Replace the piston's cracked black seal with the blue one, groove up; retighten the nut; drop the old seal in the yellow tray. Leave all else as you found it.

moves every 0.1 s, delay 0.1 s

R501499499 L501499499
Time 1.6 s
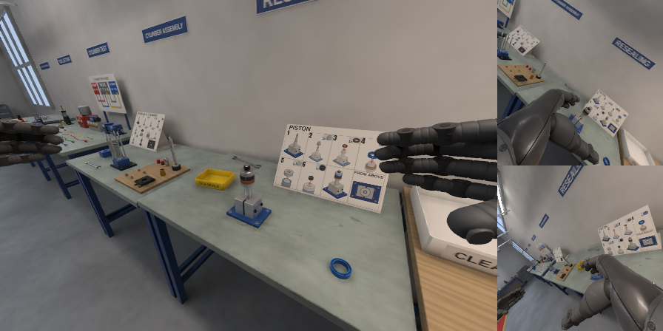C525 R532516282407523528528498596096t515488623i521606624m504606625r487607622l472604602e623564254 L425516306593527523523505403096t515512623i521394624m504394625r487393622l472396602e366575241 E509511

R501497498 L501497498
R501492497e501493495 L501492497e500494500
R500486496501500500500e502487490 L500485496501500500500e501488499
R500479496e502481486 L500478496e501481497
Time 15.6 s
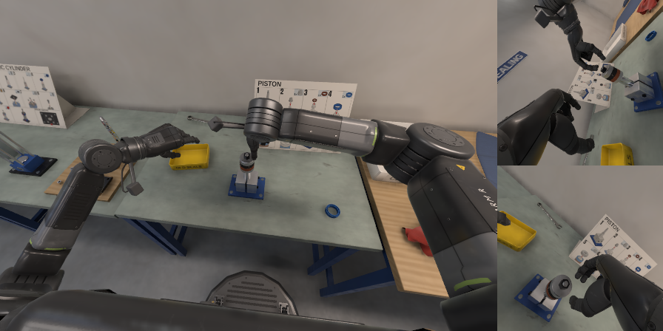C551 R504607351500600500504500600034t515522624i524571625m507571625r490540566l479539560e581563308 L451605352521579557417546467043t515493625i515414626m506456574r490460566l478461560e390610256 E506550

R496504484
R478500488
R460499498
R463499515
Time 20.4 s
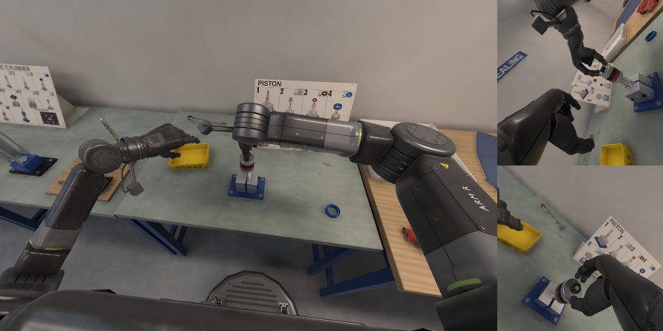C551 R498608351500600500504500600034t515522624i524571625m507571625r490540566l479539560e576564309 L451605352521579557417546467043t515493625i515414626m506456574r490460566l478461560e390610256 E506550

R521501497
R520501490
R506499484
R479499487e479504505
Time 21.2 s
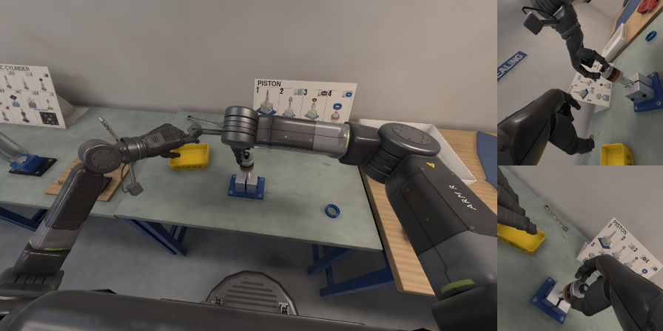C551 R493609350501600500504500600034t514523624i524572625m506572626r490540566l479539560e571565310 L451605352521579557417546467043t515493625i515414626m506456574r490460566l478461560e391610256 E506550

R544498505
R538498484
R516498472
R478499476
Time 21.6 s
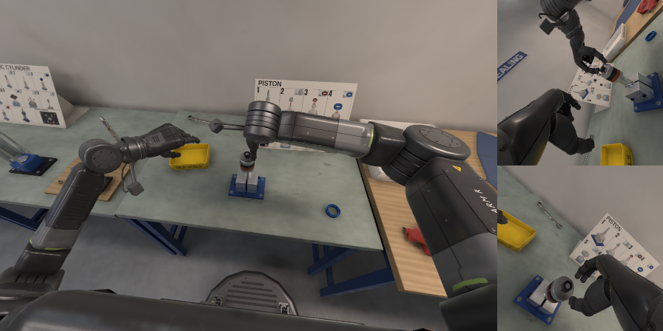C551 R504608351500600500504500600035t515522625i524571625m507571625r490540566l479539560e580565308 L451605352521579557417546467043t515493625i515414626m506456574r490460566l478461560e390610256 E506550

R457499493
R462499515
R485499526t501500500e483501503
R522498522
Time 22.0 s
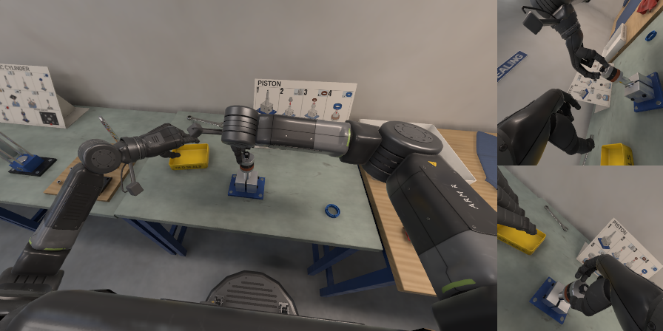C551 R493608350501600500504500600035t514522625i524572625m506572626r490540566l479539560e571564310 L451605352521579557417546467043t515493625i515414626m506456574r490460566l478461560e391610256 E506550

R544499505
R538499484
R516498472t494504499
R478498476
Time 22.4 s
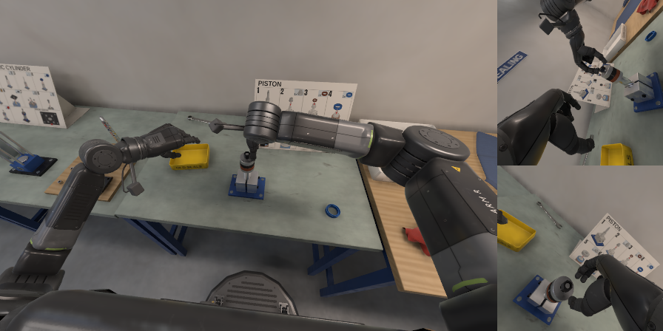C551 R504608351500600500504500600035t516521625i524571625m507571625r490540566l479539560e580565308 L451605352521579557417546467043t515493625i515414626m506456574r490460566l478461560e390610256 E506550

R456499493
R462499515
R484499526
R522498522e516501497
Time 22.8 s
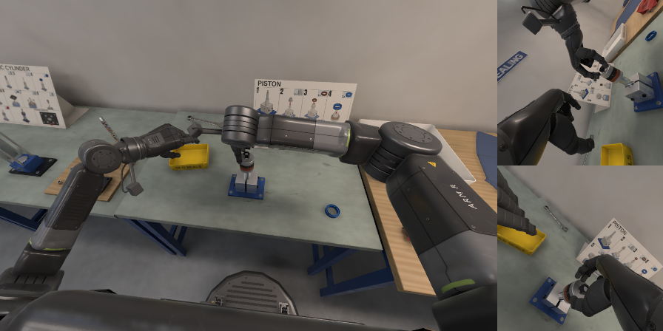C551 R493608350501600500504500600034t515523624i524572625m506572626r490540566l479539560e571565310 L451605352521579557417546467043t515493625i515414626m506456574r490460566l478461560e391610255 E506550

R544498507
R540499499
R521499500
hold
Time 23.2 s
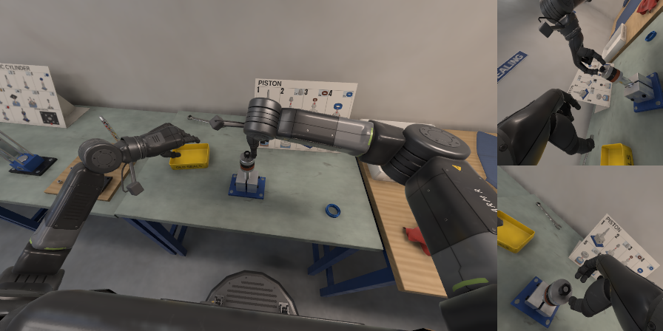C551 R505607354500600500504500600035t515521624i524571625m507571625r490540566l479539560e580564308 L451605352521579557417546467043t515493625i515414626m506456574r490460566l478461560e390610256 E506550

hold
hold
Rt501500500
R502499496
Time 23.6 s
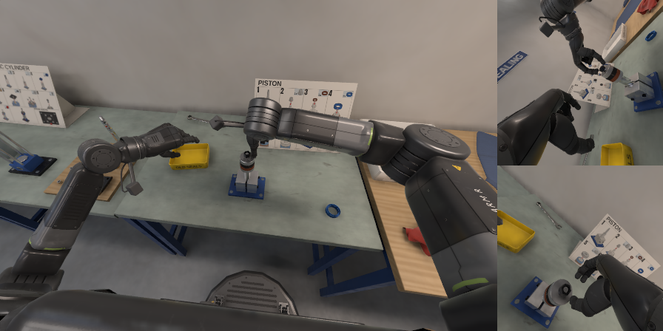C551 R504608354500600500504500600034t514522624i524571625m507571625r490540566l479539560e581564308 L451605352521579557417546467043t515493625i515414626m506456574r490460566l478461560e391610256 E506550

R502498484
R496498472
R476498476
R459499492
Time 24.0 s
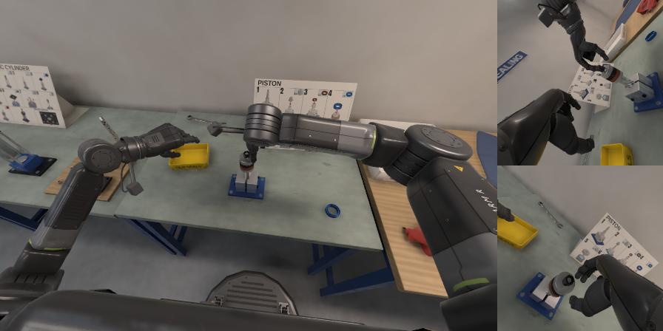C551 R503607347500600500504500600034t515522624i524571625m507571625r490540566l479539560e581564307 L451605352521579557417546467043t515493625i515414626m506456574r490460566l478461560e390610256 E506550

R463499514
R486500526
R522499523e516501496
R544498506e537502491
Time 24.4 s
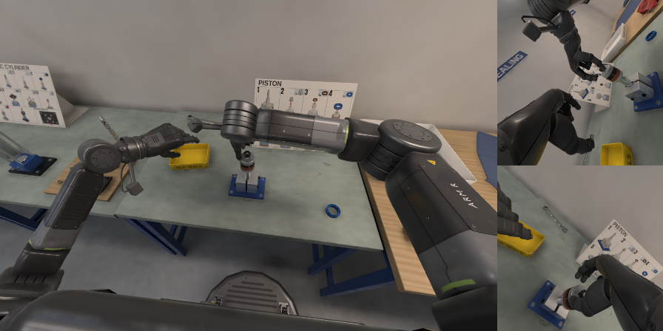C551 R494608353501600500504500600034t515522624i524571625m507571625r490540566l479539560e571564310 L451605352521579557417546467043t515493625i515414626m506456574r490460566l478461560e391610256 E506550

R538498484e536504490
R516499472t494504500
R478498476t498502500
R457499493
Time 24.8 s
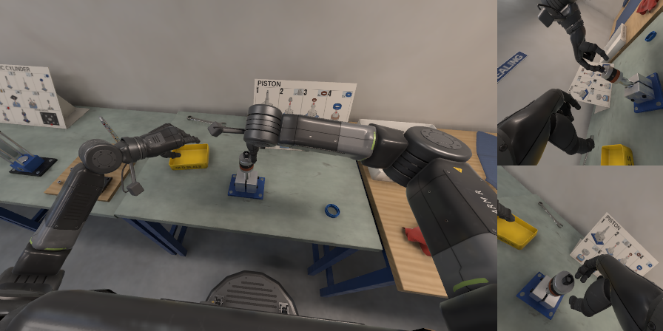C551 R503608347500600500504500600034t515522624i524571625m507571625r490540566l479539560e581565308 L451605352521579557417546467043t515493625i515414626m506456574r490460566l478461560e390610256 E506550

R461498515
R485499526
R522499522
R544499505
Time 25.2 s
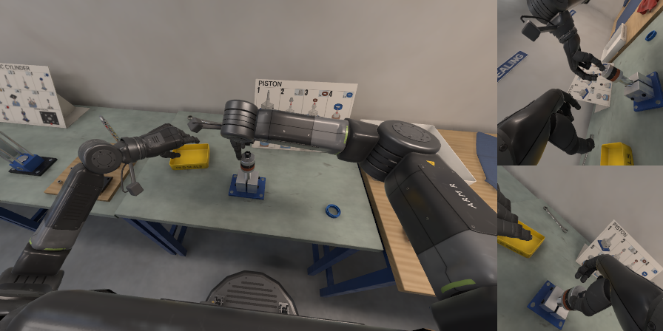C551 R493608352501600500504500600034t515522624i524571625m507571625r490540566l479539560e571564310 L451605352521579557417546467043t515493625i515414626m506456574r490460566l478461560e391610256 E506550

R539498484e536504490
R514498472
R477499476
R456499493
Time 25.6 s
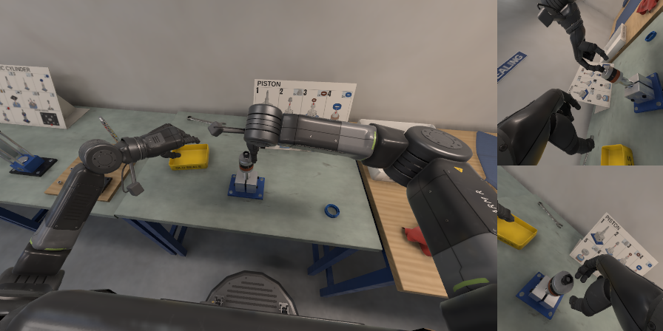C551 R503607347500600500504500600034t515522624i524571625m507571625r490540566l479539560e581565307 L451605352521579557417546467043t515493625i515414626m506456574r490460566l478461560e390610256 E506550

R463499515
R487500526
R523499522
R542499507e535503492
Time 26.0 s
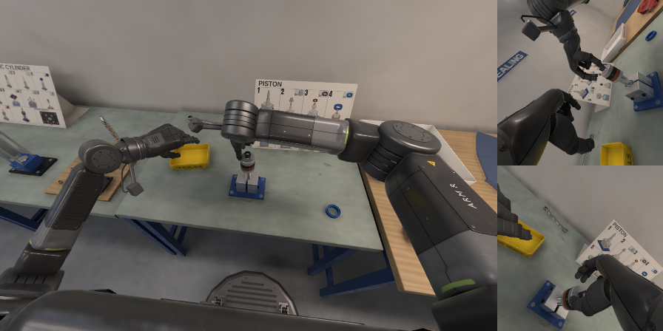C551 R494608353501600500504500600034t515522624i524571625m507571625r490540566l479539560e571564310 L451605352521579557417546467043t515493625i515414626m506456574r490460566l478461560e391610256 E506550

R526499493
R497499487
R482498488
hold
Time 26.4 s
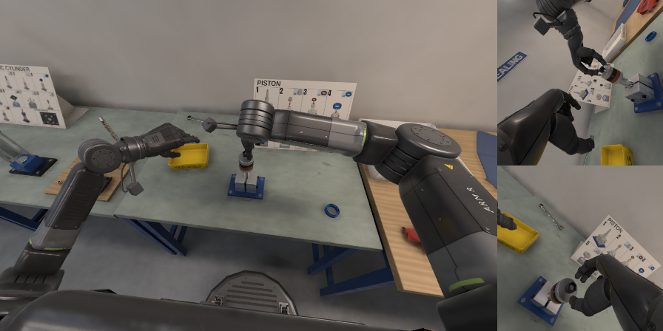C551 R499607351500600500504500600034t515522624i524571625m507571625r490540566l479539560e577565309 L450605352521579557417546467043t515493625i515414626m506456574r490460566l478461560e390610256 E506550

hold
hold
hold
hold
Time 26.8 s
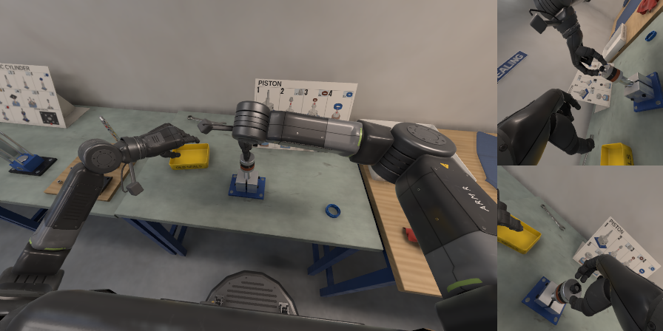C551 R499607350500600500504500600034t515522624i524571625m507571625r490540566l479539560e576564309 L451605352521579557417546467043t515493625i515414626m506456574r490460566l478461560e391610256 E506550

R500500499500508500500t500503500i500497500m500497500
R499501499500514500500t500504499i500498499m500498499
R499501499500512500500t501512497i499494499m500494498r500500498l500500498
Rt500502500i500499500m500499500r499500500l501500500
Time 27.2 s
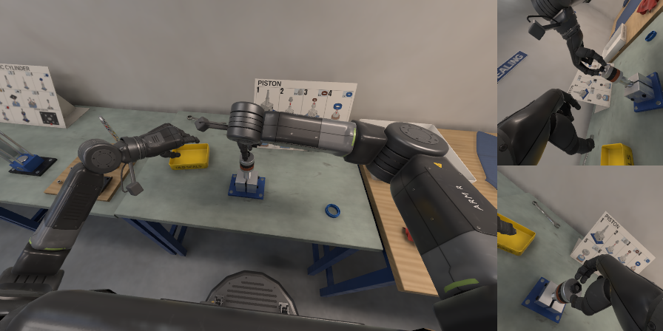C551 R498608350500600500515500599028t515526624i524569625m506569625r490540566l479539560e573565310 L451605352521579557417546467043t515493625i515414626m506456574r490460566l478461560e390610256 E506550

Rt501506499i500497500m500497500r500500499l500500499
Rt500495502i501501501m500501501r500500501l500500501
hold
Rt499501501i500496501m500496501
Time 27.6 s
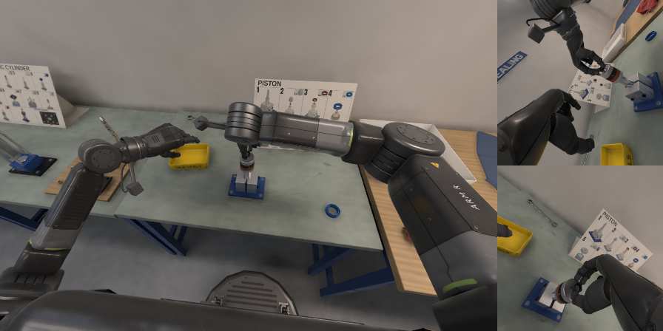C551 R498608351500600500517500598024t516528624i524567625m507567625r490540566l479539559e572565310 L451605352521579557417546467043t515493625i515414626m506456574r490460566l478461560e390610256 E506550

Rt500505500i500494500
Rt500506500i500493500m500495500
Rt500505500i500493500m500494500
Rt499500500i500493500m500499500
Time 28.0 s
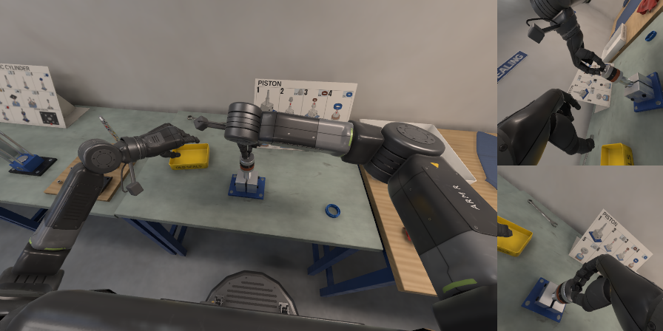C551 R498608351500600500517500598016t515531625i524561626m507562626r490540566l479539560e572565310 L451605352521579557417546467043t515493625i515414626m506456574r490460566l478461560e391610256 E506550

Rt500502499i500496499m500498499
Rt500508498m500496498r500500499l500500499
Rt501514496i499496498m499493497r500500497l500500497
Rl501500497
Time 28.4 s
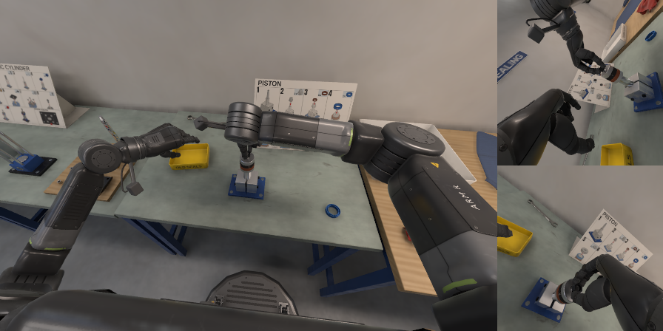C551 R498608351500600500517500598013t515532625i524557626m507561626r490540565l478539559e572565310 L451605352521579557417546467043t515493625i515414626m506456574r490460566l478461560e391610256 E506550

Ri498495498r500500497
Rt501511497r500500497l501501498
Rr500500497l501501498
hold
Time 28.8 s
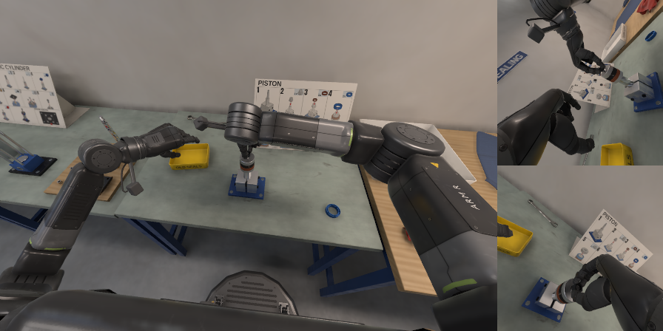C551 R498608351500600500517500598011t516533624i524557625m506561626r490540561l479540556e572565310 L451605352521579557417546467043t515493625i515414626m506456574r490460566l478461560e391610256 E506550

Rt500511497r500500497l500500498
hold
R501499499500499500500r500501497l500500498
R501499499500492500500
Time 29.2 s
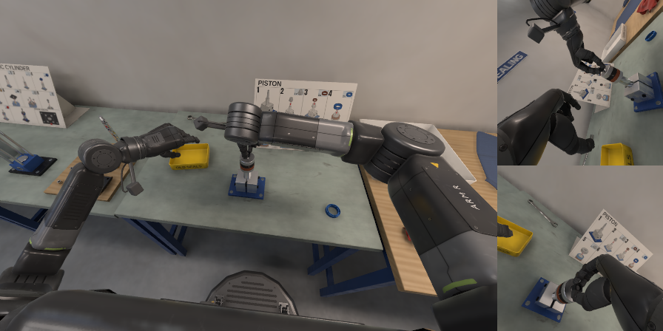C551 R498608351500600500517500598011t516533624i524557625m506561626r490540558l479540553e572565310 L451605352521579557417546467043t515493625i515414626m506456574r490460566l478461560e391610256 E506550

R502498499500485500500l500501498
R502498499500481500500
R502497499500480500500t500512496r499501499 L503498499500501501500
R502497500500479500500t500513496i499494498m500493497 L514496496502504504500
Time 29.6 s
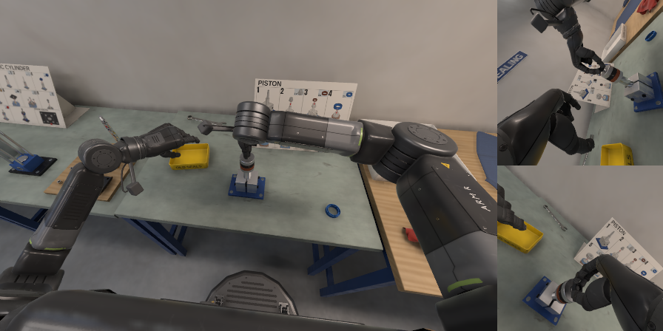C551 R498607350500600500498500600011t516533624i524557625m506561626r490541557l478541551e576564309 L451605352521579557417546467043t515493625i515414626m506456574r490460566l478461560e391610256 E506550

R501497500500479501500t500515496m500492497r499502499l500501500 L527494493503509508500
R501496500500481501500i499493498 L537493490504512511500
R501495500501484501500t500515495 L541492490505514513500e509497529
R501492500501489500500 L542492489505515513500e513498532
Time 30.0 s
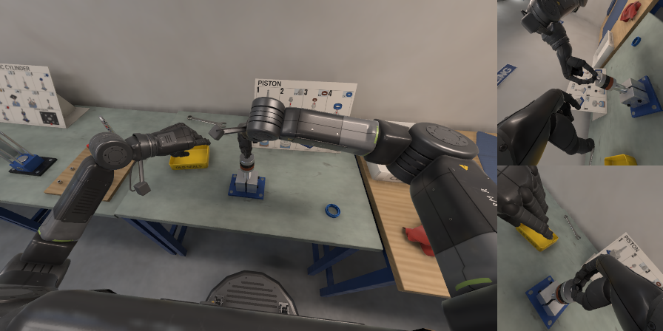C551 R498607351500600500471500596011t516533625i524557626m506561626r490543556l478542551e582563308 L461603350519579558409537479043t515493625i515414626m506456574r490460566l478461560e391608262 E506550

R502489499500493501500 L543492489505515513500e516497535
R507482499501497502500 L543492489504515513500e518495536
R514479497502501505500 L543492489504514513500
R525484496503505510500e532506485 L543491489505514512500
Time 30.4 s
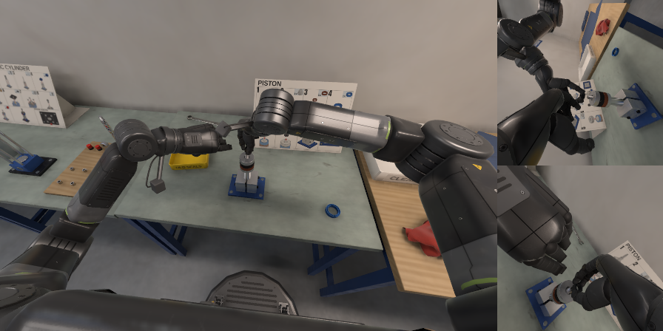C551 R499602351499600501463499593011t515534624i524557626m506561626r490543556l478542551e586561306 L478601346516579559402520501043t515493625i515414626m506456574r490460566l478461560e397607275 E506550

R536494494504507514500 L543494489505514512500
R544499493505509517500 L540502494504513511500
R546498493505509517500 L533512500503511509500
R550495493505509514500 L521520506502507505500
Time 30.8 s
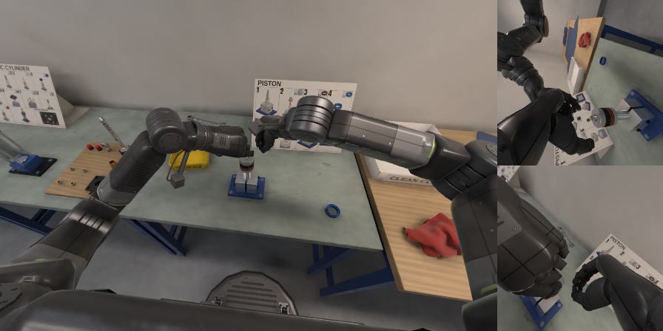C551 R512599349480598508474487596011t515534624i524557626m506561626r490543556l478542551e601565298 L493600344515578561402503519043t515493625i515414626m506456574r490460566l478461560e407605289 E506550

R554492493504509511500 L510522509501503502500
R556489493504509510500 L503520509
R556488493503509510500 L501516507
R557488493503509510500 L501515506
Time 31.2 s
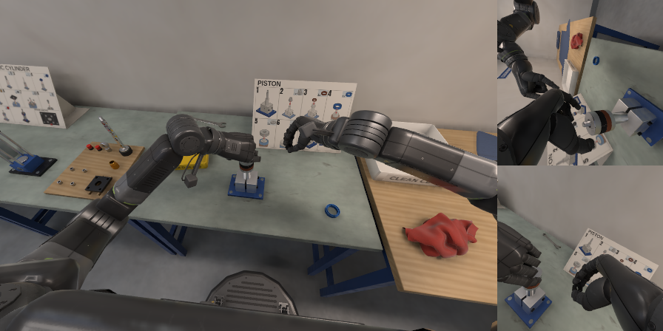C551 R533596347466593517489478597011t515534624i524557626m506561626r490543556l478542551e620568280 L497609347515577562403500523043t515493625i515414626m506456574r490460566l478461560e411606290 E506550

R557488493503509509500 L501514506
R556489492503509509500 L501509504
R556488493503509509500
R551489493503509509500 L499499499
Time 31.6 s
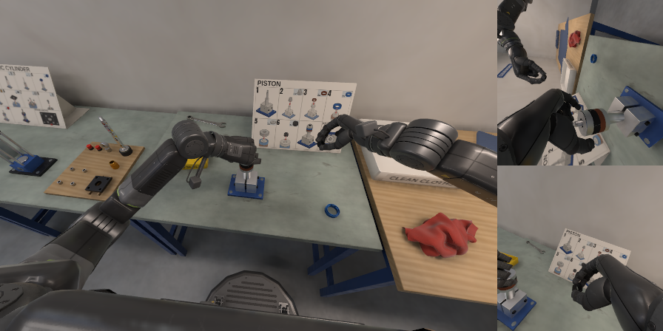C551 R556592345457587525504474596011t515534624i524557626m506561626r490543556l478542551e632564258 L498613350515577562403500523043t515493625i515414626m506456574r490460566l478461560e411608289 E506550

R546490494503508508500
R537492495502506506500
R529493497502505505500
R515495498
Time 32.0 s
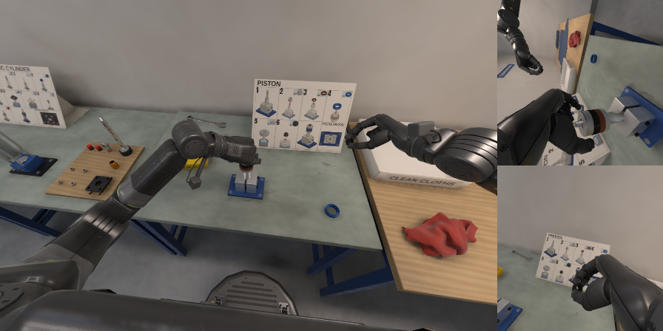C551 R573588344451581533516471594011t515534624i524557626m506561626r490543556l478542551e637558241 L498613350515577562403500523043t515493625i515414626m506456574r490460566l478461560e411608289 E506550

hold
hold
hold
Rt499514496m500491496
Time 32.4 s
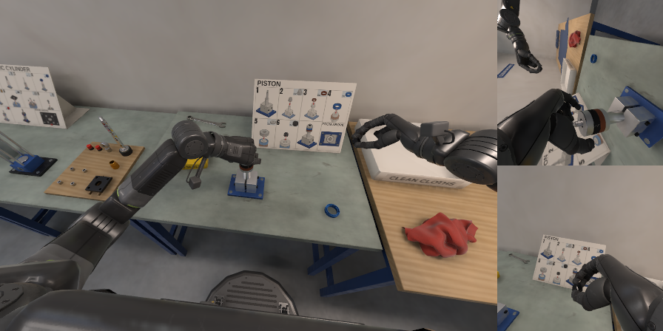C551 R576587343450580534518471594011t515534624i524557626m506561626r490543556l478542551e638557238 L498613350515577562403500523043t515493625i515414626m506456574r490460566l478461560e411608289 E506550

L499499500
R497500500 L497499500
hold
L497499500
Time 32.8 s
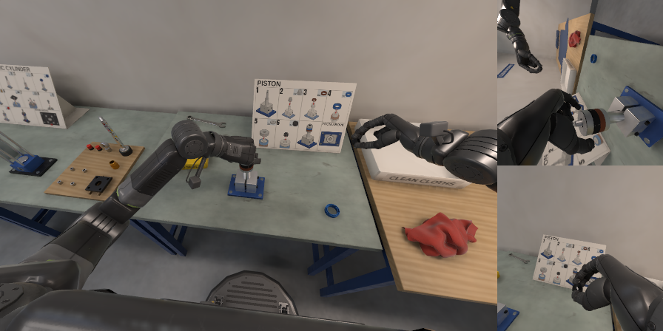C551 R575587343450580534518471594011t514533625i524556625m506561626r490543556l478542551e638557238 L497613350515577562403500523043t515493625i515414626m506456574r490460566l478461560e411608289 E506550

R498499500
Rt501515495i499495498 L499499500
hold
Lt500497500i500503500
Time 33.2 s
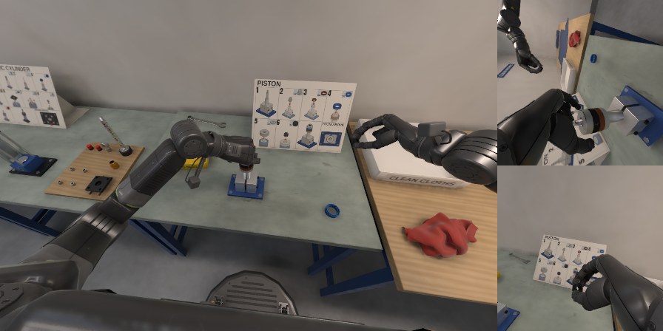C551 R575587344450580534518471594011t514533625i524556625m506561626r490543556l478542551e638557238 L497613350515577562403500523043t515493625i515414626m506456574r490460566l478461560e411608289 E506550

Lt500496500i500504500
Li500504500
Lt500497500i500505500
Lt500497500i500505500
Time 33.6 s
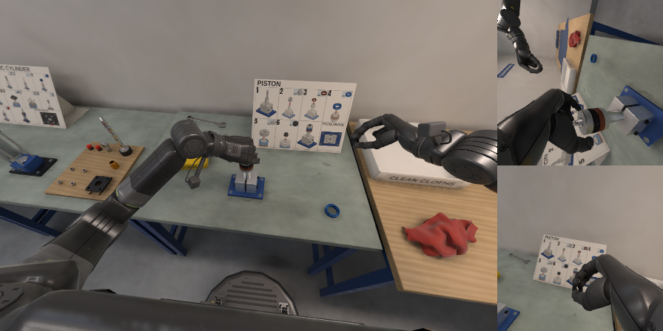C551 R575587344450580534518471594011t514533624i524556625m506561626r490543556l478542551e638557238 L497613350515577562403500523037t515489625i515418626m506456574r490460566l478461560e411608289 E506550

Li500505500
Lt500497500i500505500
Lt500496500i499500500
Lt500496500i500499500
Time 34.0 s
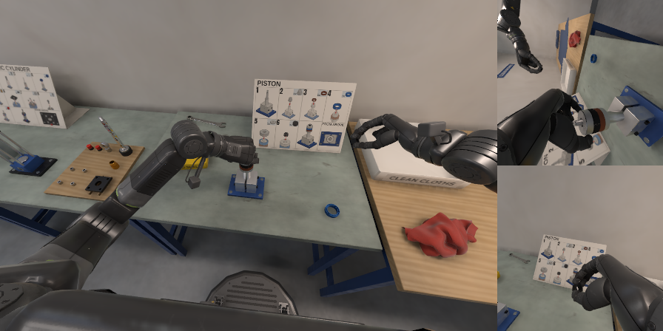C551 R575588344450580534518471594011t514533624i524556625m506561626r490543556l478542551e638557238 L497613350515577562403500523032t515486625i515423626m506456574r490460566l478461560e411608289 E506550

Lt500496500
Lt500497499i500505499
Lt500491498i501512498m500500497r500500498l501500498
Lt501485497i502518497r500500497
Lt501484497i502518497m500500497l501500497
Lt501483497i502518497m500500497r500500497
Lm500500497r500500497l501500497
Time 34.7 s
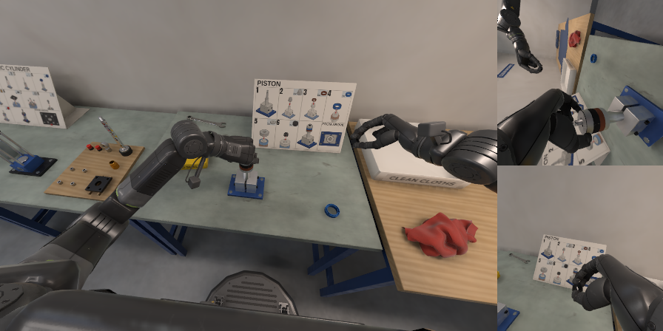C551 R575588344450580534518471594011t514533624i524556625m506561626r490543556l478542551e638557238 L497613350515577562403500523027t515482624i515424625m506456571r490460563l479461557e411608289 E506550

Rt502515495 Lm500500497r500500497
Lm500500497r500500497l500500498
Lm500500497r500500497l500500498
hold
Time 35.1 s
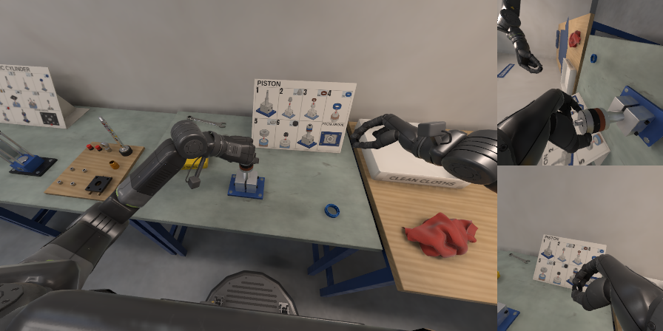C551 R575588344450580534518471594011t515534624i524557625m506561626r490543556l478542551e638557238 L497613350515577562403500523028t515482624i515424625m506456567r491460559l479461554e411608289 E506550

L498493499m500500497r499499498l500499498
L498484499
L496473500
L493466500500499500500m500499499r500498499l500499499e502488513
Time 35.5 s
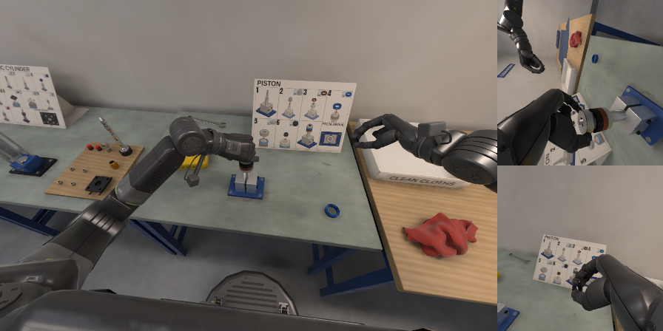C551 R575588344450580534518471594011t515534624i524557625m506561626r490543556l478542551e638557238 L497610350515577562403500523027t515482624i516424625m506456564r490459557l479460552e411607290 E506550

L480470499500497500500e492489505
L462480499500494500500e477491493
L450495499500492500500e465494479
L446504499500492500500e462496471
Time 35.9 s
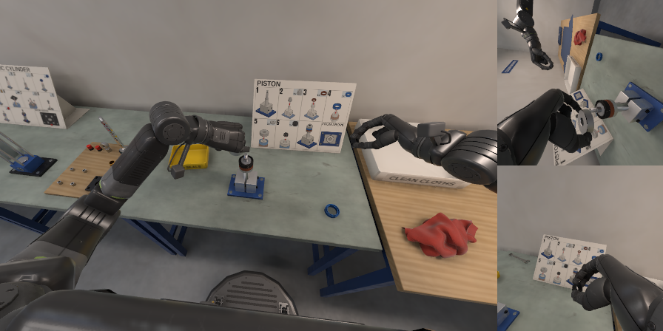C551 R575588344450580534518471594011t515534624i524557625m506561626r490543556l478542551e637557238 L487600349511577562402500518028t516482624i516423626m506455563r490458556l478459551e407603291 E506550

L452518499500492500500
L461534499500493500500
L470545499500493500500
L473548500500494501500
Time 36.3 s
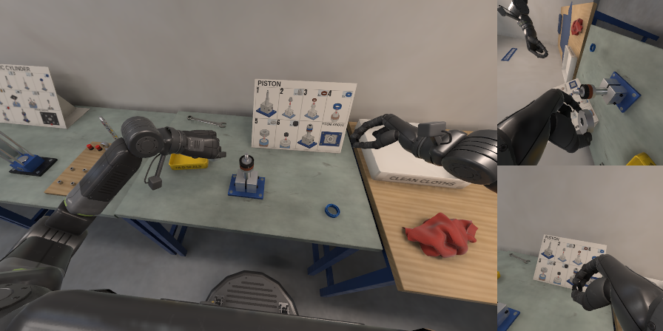C551 R575587344450580534518471594011t515534624i524557625m506561626r490543556l478542551e638557238 L470610349505577563400500508028t516482624i516423626m506455563r490458556l478459551e394603278 E506550

R500499500 L476549500500494501500
L479549500500495500500
L486551499e500512474
L493549499
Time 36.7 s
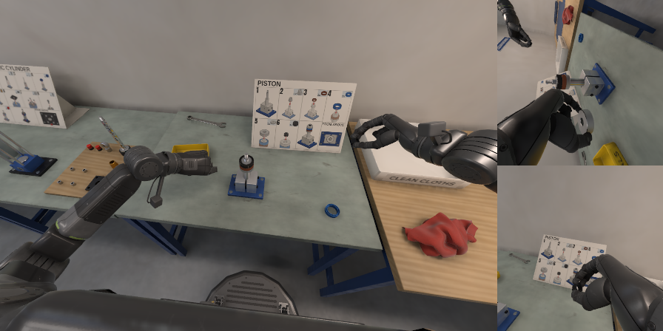C551 R575587344450580534518471594011t515534624i524557625m506561626r490543556l478542551e638557238 L461630349500578563400500500028t516482624i516423626m506455563r490458556l478459551e389606265 E506550

L498545499500499500500
L499538500
L500529500
L500521499
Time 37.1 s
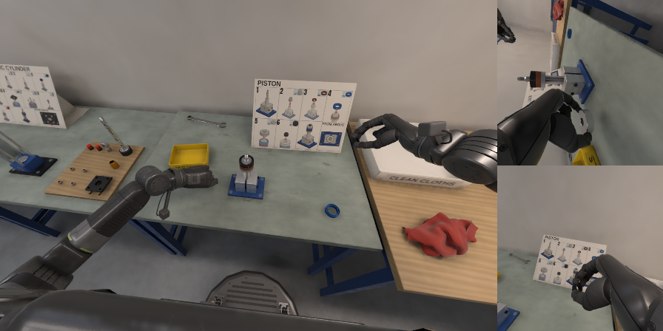C551 R575587344450580534518471594011t515534624i524557625m506561626r490543556l478542551e638557238 L460647349500578563400500499028t516482624i516423626m506455563r490458556l478459551e391610259 E506550

Ri498494498m500490495 L500514500
L500511500
L500510500
L500509499
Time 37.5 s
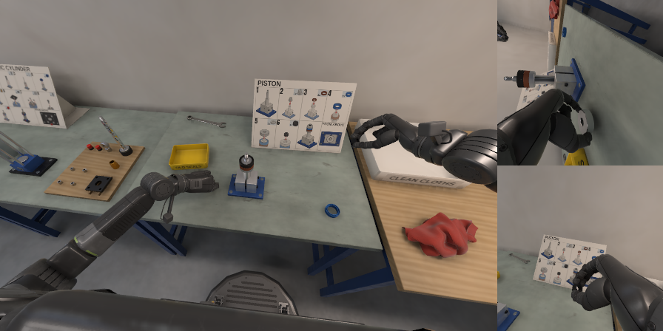C551 R575587344450580534518471594011t515533624i524557625m507561625r490543556l478542551e638557238 L460653349500578563400500499028t516482624i516423626m506455563r490458556l478459551e393612258 E506550

L500506499
L499502500
L499500500
hold
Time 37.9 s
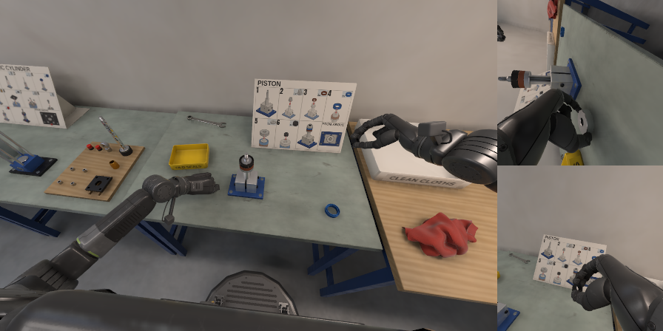C551 R575587344450580534518471594011t515533624i524557625m507561625r490543556l478542551e638557238 L460656349500578563400500499028t516482624i516423626m506455563r490458556l478459551e393612257 E506550

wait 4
L499500501
hold
hold
L500500500t501485498i501517497r500499499l500499500
Lt500493499i500508499
Lt500501500i501500500r500501500l500501500
Li500499500r500501501l500501500
Lt500501500i500498500
Lt500502500i500498500
Lt500503500i500496500
Lt500509500i500492500m500501505r500501502l500500503
Lt500507500i500494500m500502507r500501506l501501503
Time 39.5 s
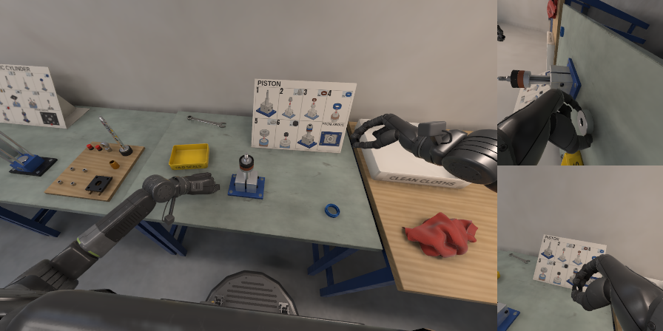C551 R575587344450580534518471594011t515533624i524557625m507561625r490543556l478542551e638557238 L460656349500578563400500499033t515485624i515420626m506455563r490458557l478459551e393612258 E506550

Lm500501507l501501506
Lm500500506l501501504
Lr500500502l500501504
Lm500500503r500500502
